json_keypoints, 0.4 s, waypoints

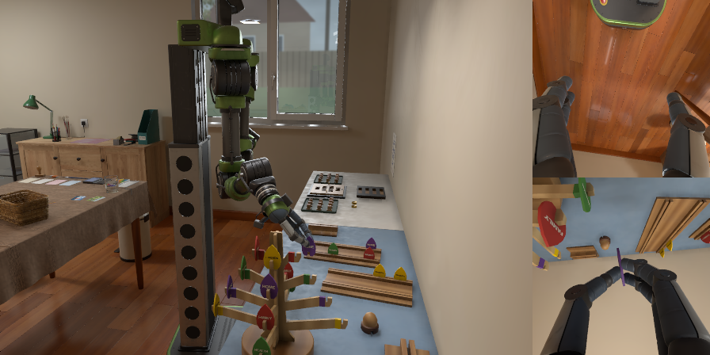R 326 -614 982, 67 -11 -74, 17 99 1, 0, tips 0 -6 144, 12 7 146, -12 7 146. L 16 422 887, 0 0 -100, -100 0 0, 126, tips 0 75 145, 12 -74 147, -12 -74 147. Base. Camera 273 -1616 1404, -5 97 -24, 100 5 0
{"right": {"points": [246.4, -601.2, 1070.7, 324.5, -623.7, 981.9, 327.8, -604.0, 982.0], "thumb": [0.0, -6.1, 143.8], "index": [11.5, 6.8, 146.0], "middle": [-11.5, 7.5, 145.9]}, "left": {"points": [16.7, 421.9, 1006.9, -56.6, 421.8, 887.0, 89.5, 421.8, 886.8], "thumb": [0.0, 75.2, 145.4], "index": [11.5, -74.1, 146.5], "middle": [-11.5, -74.1, 146.5]}, "base": [0.0, 0.0, 0.000]}

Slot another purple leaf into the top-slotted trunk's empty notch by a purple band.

{"right": {"points": [189.3, -675.2, 1120.7, 267.3, -696.5, 1031.5, 269.8, -676.1, 1031.1], "thumb": [0.0, 21.9, 124.8], "index": [11.5, -18.4, 131.0], "middle": [-11.5, -17.8, 131.7]}, "left": {"points": [16.6, 421.6, 1007.0, -56.7, 421.7, 887.1, 89.4, 421.7, 886.9]}}
